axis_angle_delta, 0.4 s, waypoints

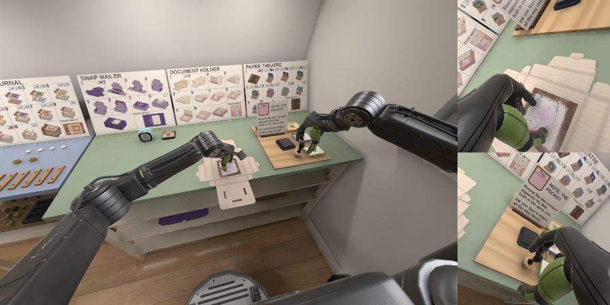R 462 -385 944, 1 0 -100, 100 -10 0, 55, tips 15 12 124, 24 82 126, 7 82 125, -10 40 66, -21 39 59. L 533 -107 816, 0 -1 -100, -82 58 0, 25, tips 15 -19 124, 15 -74 125, 6 -44 74, -10 -40 66, -21 -39 60. Base. Head -12 44. Camera 102 -20 1316, 70 -15 -70, -21 -98 0

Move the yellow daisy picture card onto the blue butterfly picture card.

right position: 0.0 0.0 0.0; thumb: 0.0 0.0 0.0; index: 0.0 0.0 0.0; middle: -0.1 0.0 0.0; ring: 0.0 0.0 0.0; little: 0.0 0.0 0.0
left position: -1.1 2.9 3.9; gripper: 4.0; thumb: 0.0 0.9 0.0; index: 0.0 -1.2 0.0; middle: 0.0 0.0 0.0; ring: 0.0 0.0 0.0; little: 0.0 0.0 -0.1
base: 0.0 0.0 0.0
